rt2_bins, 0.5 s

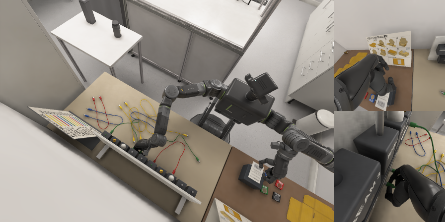R 686 -418 41, 42 16 -90, 4 -99 -15, 1, tips 16 35 106, 18 57 108, 7 45 63, -10 43 56, -22 41 51. L 467 177 321, 16 -23 -96, -82 -57 0, 12, tips 17 -28 106, 17 -66 108, 7 -43 74, -10 -40 66, -22 -39 59. Base. Camera 812 -245 1105, -42 -16 -89, -53 85 9

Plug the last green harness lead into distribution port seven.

0 123 126 125 128 128 128 247 124 112 136 124 144 139 128 128 128 128 128 128 128 128 128 129 128 128 128 128 128 222 128 128 128 128 128 128 128 128 128 128 128 128 128 128 128 128 128 128
